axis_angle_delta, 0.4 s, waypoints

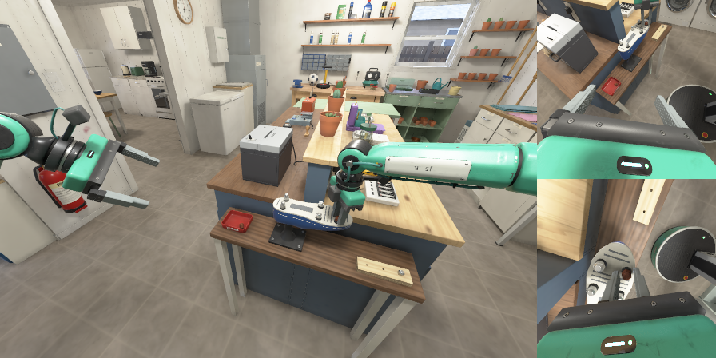R 593 -159 191, 0 0 -100, -96 -27 0, 25. L 470 324 373, 41 -64 -65, -91 -26 -32, 110. Base. Camera 143 11 618, 83 9 -55, 11 -99 0

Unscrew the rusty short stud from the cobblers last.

right position: -0.1 0.0 0.0; rotation: -0.06 0.38 0.92 0.2; gripper: 0.3
left position: 0.0 -0.1 0.0; rotation: 0.67 -0.74 0.07 0.1
base: 0.0 0.1 0.0
